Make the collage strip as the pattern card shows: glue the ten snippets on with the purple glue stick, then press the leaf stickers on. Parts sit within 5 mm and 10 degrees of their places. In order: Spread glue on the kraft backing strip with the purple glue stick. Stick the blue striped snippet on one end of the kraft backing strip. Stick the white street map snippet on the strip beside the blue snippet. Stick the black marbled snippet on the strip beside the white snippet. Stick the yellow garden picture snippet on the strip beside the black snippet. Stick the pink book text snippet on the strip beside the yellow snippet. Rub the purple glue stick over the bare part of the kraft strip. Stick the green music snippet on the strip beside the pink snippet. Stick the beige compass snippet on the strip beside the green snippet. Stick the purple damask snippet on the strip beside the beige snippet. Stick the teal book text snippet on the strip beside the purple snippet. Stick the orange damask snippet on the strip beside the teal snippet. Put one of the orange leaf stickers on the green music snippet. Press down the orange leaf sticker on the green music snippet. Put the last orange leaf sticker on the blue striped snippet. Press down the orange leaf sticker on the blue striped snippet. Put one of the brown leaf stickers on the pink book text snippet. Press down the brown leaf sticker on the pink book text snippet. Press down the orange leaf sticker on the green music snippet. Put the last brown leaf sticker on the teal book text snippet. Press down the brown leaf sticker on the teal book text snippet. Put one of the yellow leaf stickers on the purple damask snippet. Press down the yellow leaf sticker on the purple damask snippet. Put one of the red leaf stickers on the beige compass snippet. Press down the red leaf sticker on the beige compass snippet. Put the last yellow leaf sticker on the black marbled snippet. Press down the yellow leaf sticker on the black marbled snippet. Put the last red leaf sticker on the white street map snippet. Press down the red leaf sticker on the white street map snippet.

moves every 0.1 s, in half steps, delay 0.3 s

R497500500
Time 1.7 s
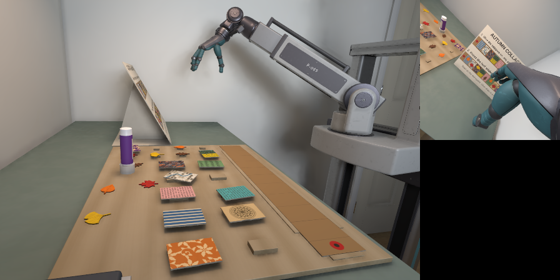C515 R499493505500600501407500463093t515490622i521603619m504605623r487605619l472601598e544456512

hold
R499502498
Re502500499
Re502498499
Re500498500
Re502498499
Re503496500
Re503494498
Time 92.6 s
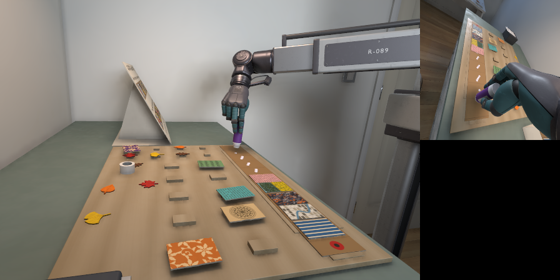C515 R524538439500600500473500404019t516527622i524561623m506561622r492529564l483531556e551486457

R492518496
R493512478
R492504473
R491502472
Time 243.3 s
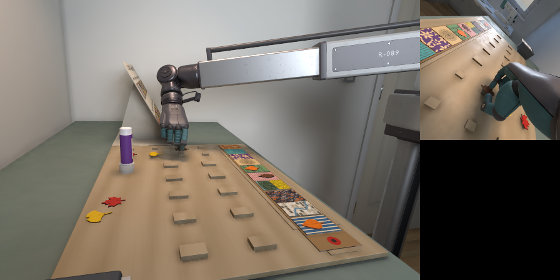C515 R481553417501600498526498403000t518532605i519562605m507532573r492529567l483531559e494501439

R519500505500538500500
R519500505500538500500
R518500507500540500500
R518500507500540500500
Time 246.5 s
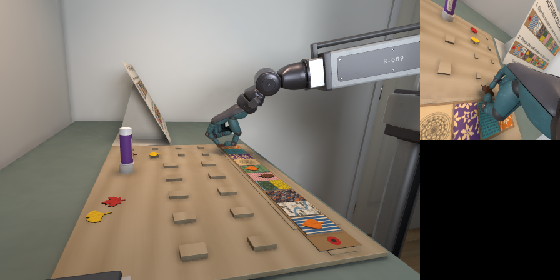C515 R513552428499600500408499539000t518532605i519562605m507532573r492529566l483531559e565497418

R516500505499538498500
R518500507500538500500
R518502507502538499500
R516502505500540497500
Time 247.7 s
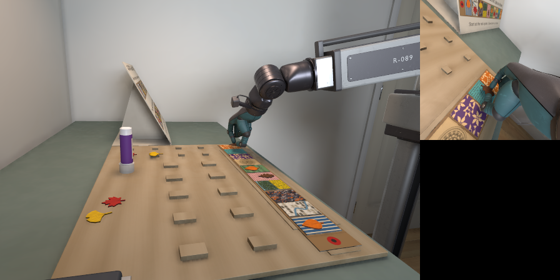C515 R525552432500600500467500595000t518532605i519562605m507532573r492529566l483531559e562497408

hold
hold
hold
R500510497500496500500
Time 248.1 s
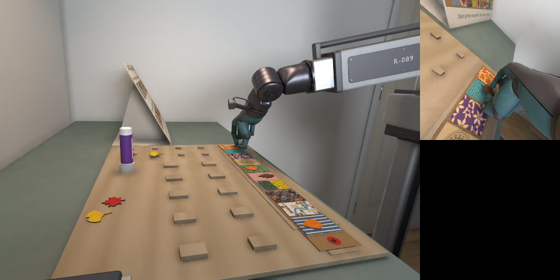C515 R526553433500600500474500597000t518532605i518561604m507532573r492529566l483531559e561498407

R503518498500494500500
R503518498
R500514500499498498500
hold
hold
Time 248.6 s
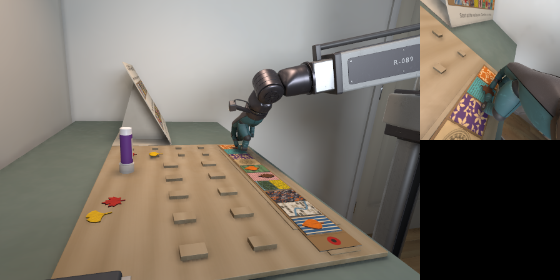C515 R526556432500600500472500596000t518532605i518561604m507532573r492529566l483531559e562500407

hold
R499500498t500501499i501497498r500500499
Rt500500499i500501500r500500499l500500499
R496500498t500499500r499500500l500500499
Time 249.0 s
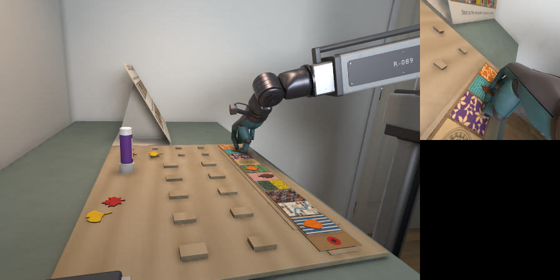C515 R526557432500600500471500596000t518532605i518561604m507532573r492529566l483531559e562501408

R497500500503500500500r499500500l500500501
R497498500508500501500t500498500i499502500m500500502r500500502l500500502
R499498498514500505500t500499500m499502508r500501506l500500506
Rt500500499m499502509r500501507l500500508
R500500500504500502500r499501507l500501505
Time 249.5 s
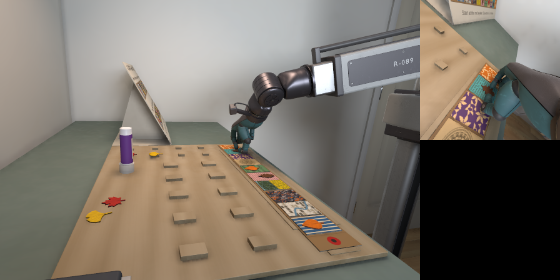C515 R526557432500600500471500596001t518531605i518562604m507532573r492529566l483531558e562501407

Rm500501503l500502504
Rt500501500m500501503r500501503l500501502
Rt500498500i500502501m500501503r500501503l500501503
Rt500497500i500503501m500501503
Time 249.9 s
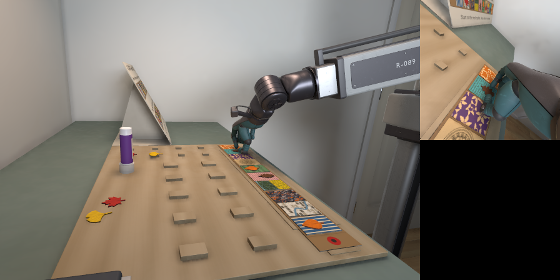C515 R526556432498600507472493596003t518531604i518564604m506534581r491530575l482531565e563502405

Rm500501503l500500504
Rm500501503
Rm500501502l500500501
Rl500500501
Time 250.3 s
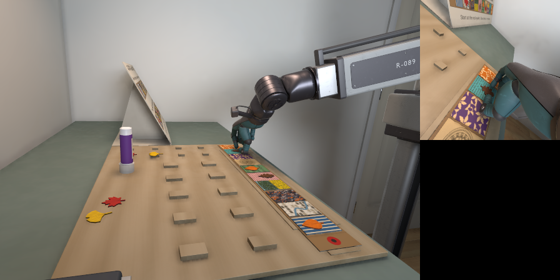C515 R526556432498600507472493596007t518529604i518566605m506535585r491531578l482533568e563502405

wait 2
R500492493492500496500t499499500i499502500
R501484484482500493500
R503486478471500492500t500499500
R506494475467500490500
R504498482477500493500
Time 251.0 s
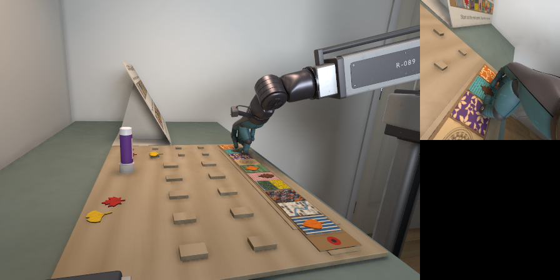C515 R527555431499600503471497596009t517527604i518568605m506536587r491532579l482532571e562499406

R500498493
hold
hold
hold
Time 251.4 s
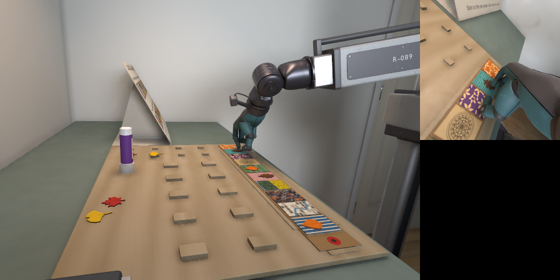C515 R528554427505599485472515595011t517527604i517569606m506536587r491532579l482532571e561495409

R497508500
R496514501
R496516501
R498514501
hold
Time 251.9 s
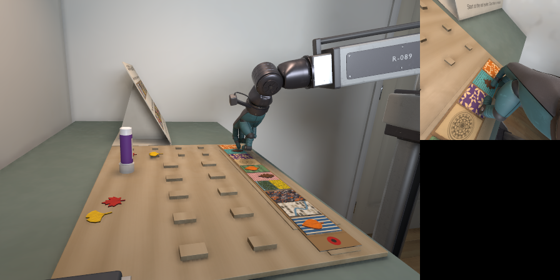C515 R528555427505599485472515595011t517527604i517569606m506536587r491532579l482532571e561496409

hold
R498508497
Ri499503503
hold
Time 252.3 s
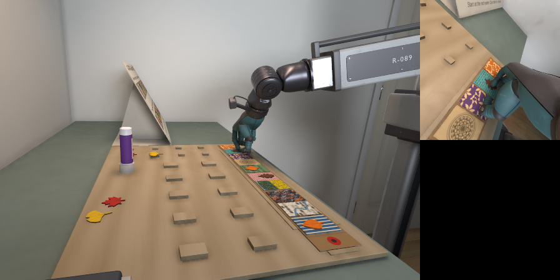C515 R527556427505599486472515595009t517527604i518567603m506536587r491532579l482532571e561497409

Ri499503504
R498506497t500498500i499506504
R498498497t499496500i498509504
R498488497i498510504
R490480493500504500500t500498500
R480478487501512502500i499503500
R461484472504524502500i500497498
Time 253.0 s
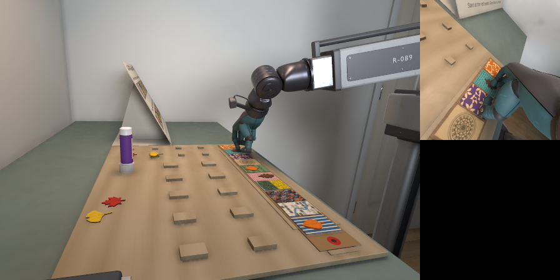C515 R527555427505599486472515595016t517524604i517573607m506536587r491532579l482532571e561496409

R444494459506536501500i501496498
R426500446509546498500
R416502438510552497500
R410500435512556499500
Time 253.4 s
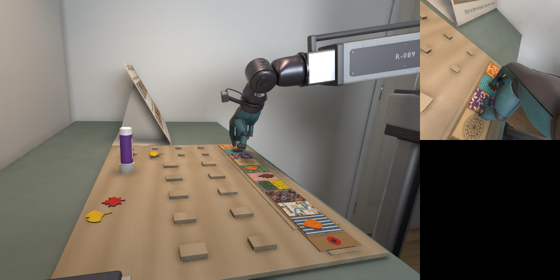C515 R522551423502599487483513598017t517523604i516575606m506536587r491532579l482532571e556494405

R410500435512556499500
R412500436510556497500
R417502440509552496500
R426502448506546495500
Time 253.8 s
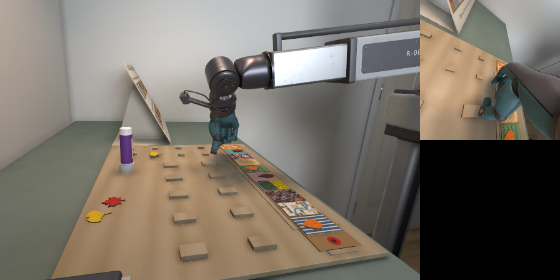C515 R503551408499600496526504596016t517523604i517573606m506536587r491532579l482532571e524497387

R437502457505538496500
R453506468503530498500
R467508477502520499500
R483506488500510497500
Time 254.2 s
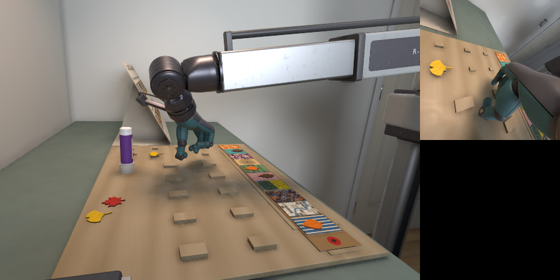C515 R488551397501600502557498582016t517523604i517573606m506536587r491532579l482532571e498499377

R495502496
hold
hold
B502497500
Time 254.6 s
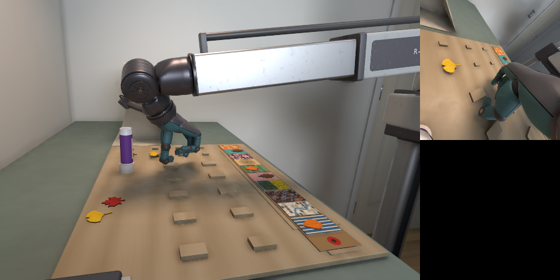C515 R483553394503600503565496576016t517523604i517573606m506536587r491532579l482532571e491500374

B508486500
B516471500
B522460500
B524457500
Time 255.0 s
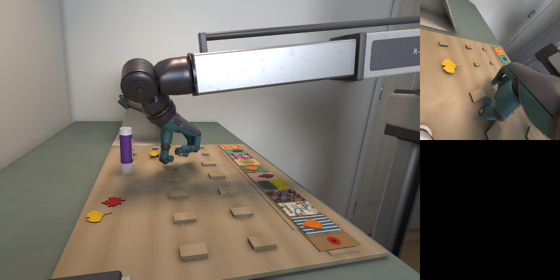C515 R482552395503600503565496576016t517523604i517573606m506536587r491532579l482532571e489501376

B522461500
B517470500
B508485500
hold
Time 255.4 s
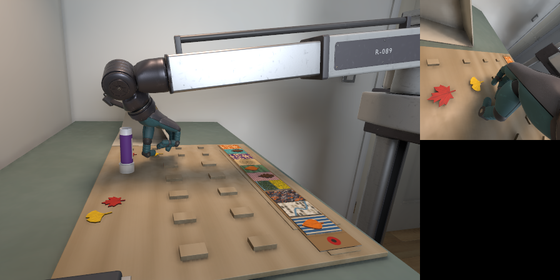C515 R467553408503600503565496576016t517523604i517573606m506536587r491532579l482532571e474500388

R506494495501500502500
R502498499
hold
hold
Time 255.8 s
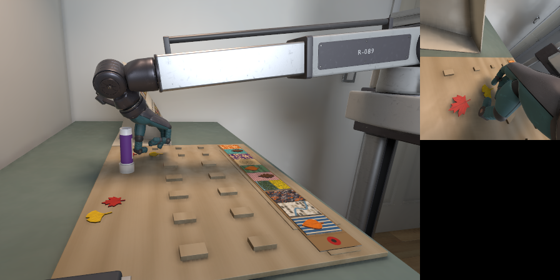C515 R464552410503600503565496576016t517523604i517573606m506536587r491532579l482532571e471500391

hold
hold
R500508500
R500516500
R500514500
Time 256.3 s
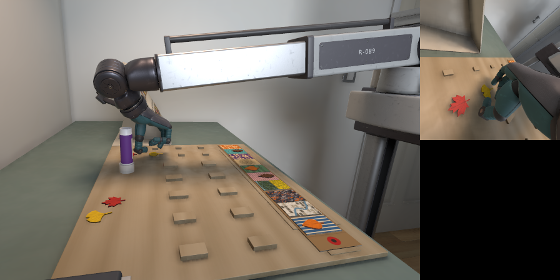C515 R464553410503600503565496576016t517523604i517573606m506536587r491532579l482532571e471501391

hold
hold
hold
hold
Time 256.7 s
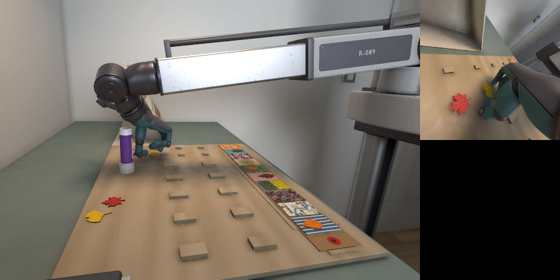C515 R464555410503600503565496576016t517523604i517573606m506536587r491532579l482532571e471503391

R499504506t500503500i500496499
R499510508t500505500i500495499
Ri500495500
Ri500495500
R498500501t500502500i500495500
Ri501495499
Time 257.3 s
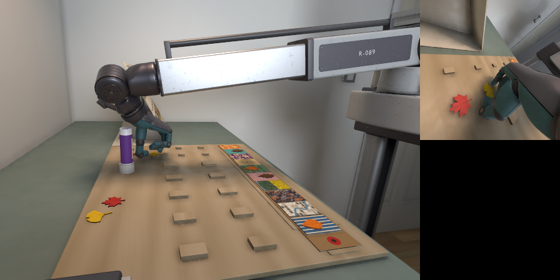C515 R464556411503600503565496576011t517526604i517569605m506536587r491532579l482532571e471504391

Rt500502500i500500499
Rt500503500
Rt500503500
Rt500503500
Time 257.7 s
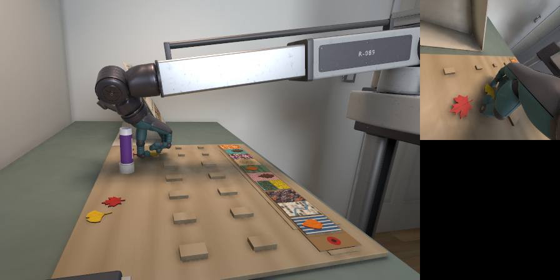C515 R464556412503600503565496576007t517529604i518566606m506536587r491532579l482532571e471504392

Rt500503500
Rt500499499i500498500m500500499r500500499
Rt501501498i501496499m500499496r500499496l501500497
Rt501502498i501496498m500498496l502499496
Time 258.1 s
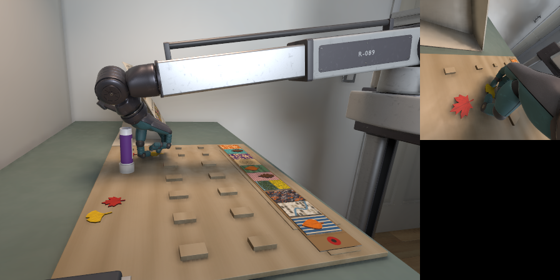C515 R464556411503600503565496576004t517532604i518567605m506536587r491532579l482532571e471504392

Ri501496499m500498496r500499496
Rm500498496r500499496l501499496
Rm500498496r500499496l501499496
Rt499503499m500499496r500499496l501499496
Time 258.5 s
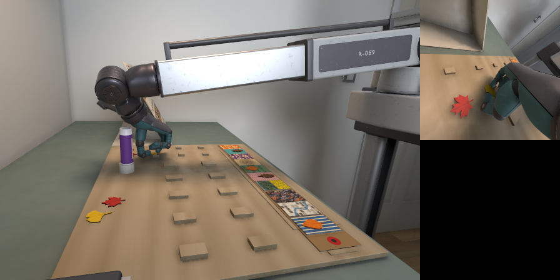C515 R464556411503600503565496576003t518532603i518565604m507535584r491531576l482532568e471504392

Ri500496498m500499496r500499496l501500497
Rm500499496r500499496l501500497
Rt500504499m500499496r500499496
hold
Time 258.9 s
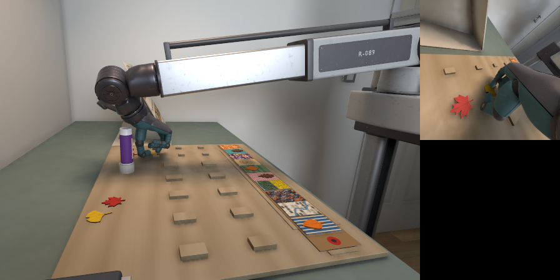C515 R464556411503600503565496576001t518532603i518565605m507533579r492530572l483530562e471504392

R500498500m500500498r500500497l500501499
R500496500
R500492500
R500490500m500501499r500500497
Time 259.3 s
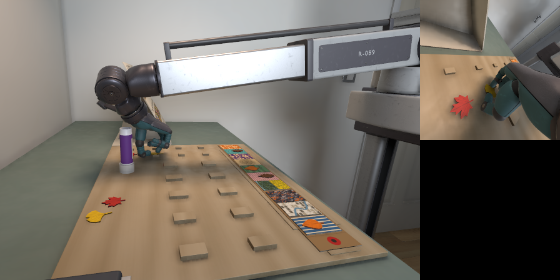C515 R464556411503600503565496576001t517532603i518565605m507532574r492529568l483530560e471504392

R498488501
R498486501
hold
hold
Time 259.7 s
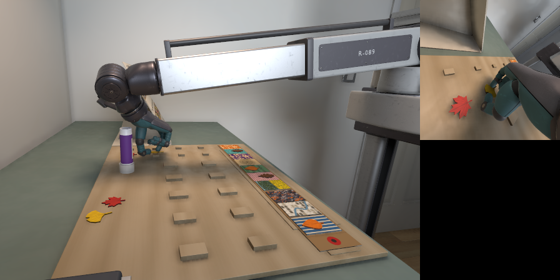C515 R464554411503600503565496576001t518532603i518565605m507533573r492529567l483531558e471502392

hold
hold
R514494502500502500500
R532488503500504500500
R555490506498508501500
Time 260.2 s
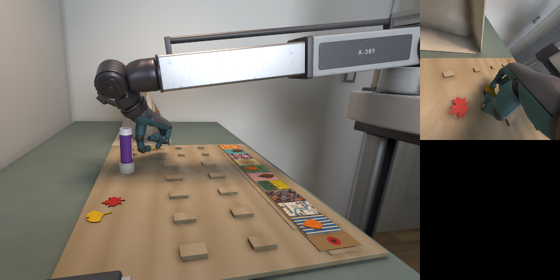C515 R464553411503600503565496576001t518533603i518565605m507533573r492529566l483531558e471501392

R574496509498510501500
R597498512498512501500
R610498512500514500500
R614498514500516500500
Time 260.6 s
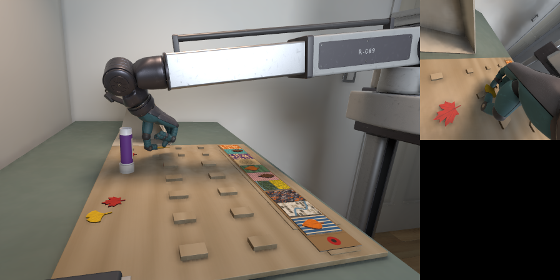C515 R472551412502600502568497574001t518533603i518565605m507533573r492529566l483531558e481499394

R612500513497516500500
R611500514497516500500
R607500512499516498500
R596500510499514498500
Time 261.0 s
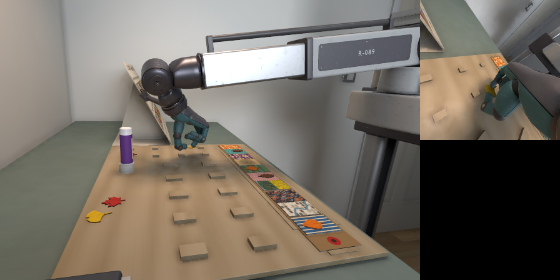C515 R494551415501600502575499567001t518533603i518565605m507533573r492529566l483531558e502498399

R579502508499512498500
R558508506500508500500
R536512505500506500500
R517510502
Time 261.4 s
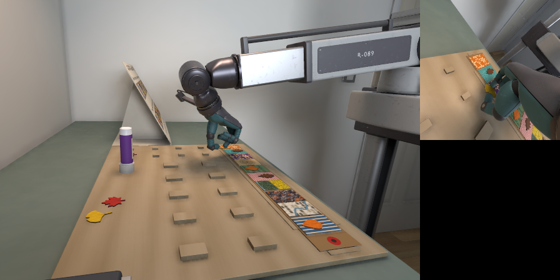C515 R513551417500600500580500559001t518533603i518565605m507533573r492529566l483531558e517497403

hold
R499502498500500497500
R497500500
hold
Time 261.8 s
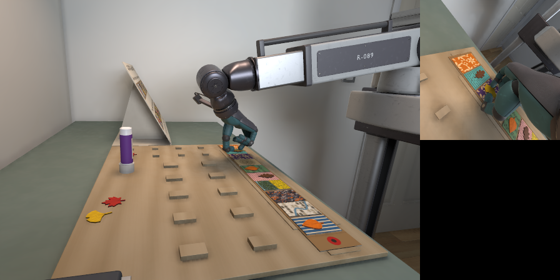C515 R523553419499600500583500556001t518533603i518565605m507533573r492529566l483531558e526498405

hold
hold
R498510497500502500500
R494518495500504500500
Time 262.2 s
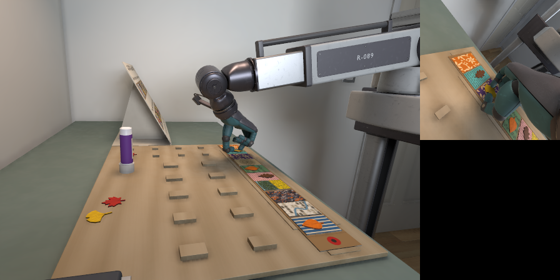C515 R522553419500600500583499556001t518533603i518565605m507533573r492529566l483531558e525499404

R495518496
R497514500
hold
hold
hold
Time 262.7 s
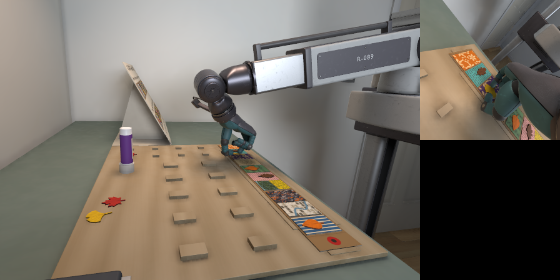C515 R522556418500600501584499554001t518533603i518565605m507533573r492529566l483531558e524501404

R501500502t500502499i501498499r500500499
R504500502t500500499i500499500r500500499l500500499
R504498502504500495500t500499500i500501500r499500500l500500499
R500498500506500488500t500499500r499500500l500500501
R497498500506500491500t500498500i500502500r500500501l500500501
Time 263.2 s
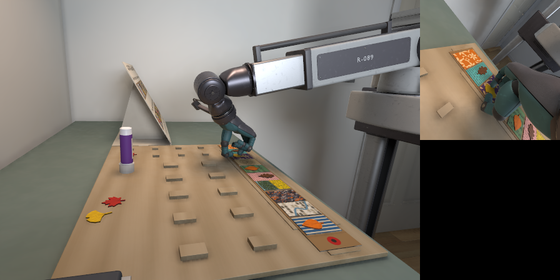C515 R522557418500600500584500554002t518532604i518565605m507533573r492529566l483531558e525502404

R497500500504500495500i500501500r501500500
Rt500499500
R498500501r500500499
hold
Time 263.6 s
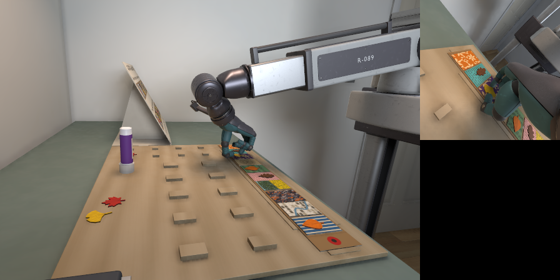C515 R523556418506600504584493554004t517531603i518567605m507533573r492529567l482531558e522503403

hold
hold
R498500501
hold
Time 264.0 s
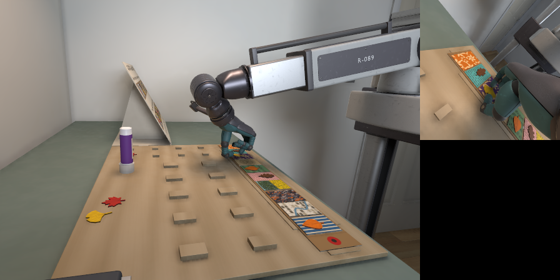C515 R523556418506600504584493554004t518530603i518567605m507533573r492529566l482531558e522503403

hold
hold
Rt500497500i499503500
hold
hold
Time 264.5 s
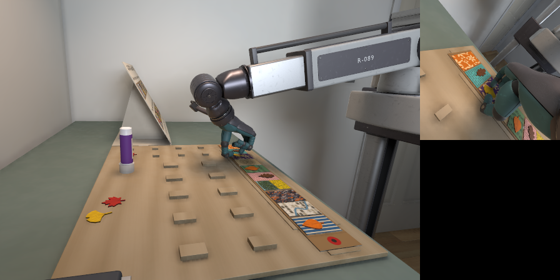C515 R523556418506600504584493554004t518530603i518567605m507533573r492529566l482531558e522503403

hold
hold
hold
hold
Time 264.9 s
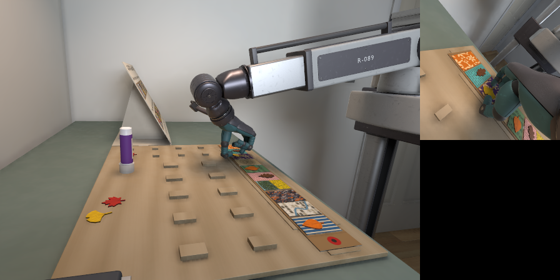C515 R523556418506600504584493554009t518527603i517570605m507533573r492529566l482531558e522503403

hold
R497500500t500503501i500497500m499503514r499503512l500501513
R497502500502500499500t500506501i501494500
R494502499t500509500i501491499m500503511
Rt500504499i500498499r500500502l500501503
R494500499t501507496i502492495m500500498r500499497l500500499
R495500496t502515491i504484490m500498496r500499496l501499497
R493502498t503520487i505479485m500498496r500499496l502499496
